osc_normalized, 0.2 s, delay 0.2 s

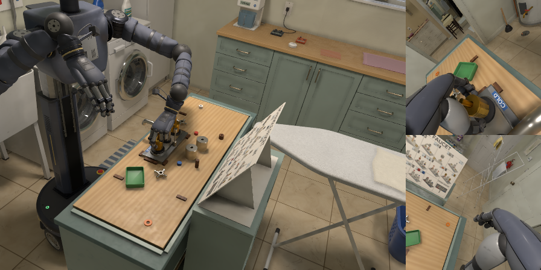R 529 -305 1259, 0 0 -100, 100 0 0, 96, tips 15 -12 123, 21 106 124, 4 106 125, -13 107 122, -28 104 102. L 521 10 934, 0 1 -100, -6 100 1, 45, tips 15 -17 124, 24 -77 125, 6 -77 125, -10 -42 62, -21 -39 57. Base. Camera 1193 -857 1774, -39 72 -58, 83 55 12

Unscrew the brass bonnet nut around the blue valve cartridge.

[0.000, 0.000, 0.000, 0.000, 0.000, 0.000, -1.00, 0.000, 0.000, 0.000, 0.000, 0.000, 0.000, 0.000, 0.000, 0.000, 0.000, 0.000, 0.000, 0.000, 0.000, 0.000, -0.003, 0.001, 0.000, 0.004, 0.001, -0.646, 0.07, 0.000, 0.000, 0.000, 0.000, 0.000, 0.000, 0.006, -0.005, 0.000, 0.000, 0.002, 0.006, 0.000, 0.000, 0.000, 0.000, 0.000, 0.000]
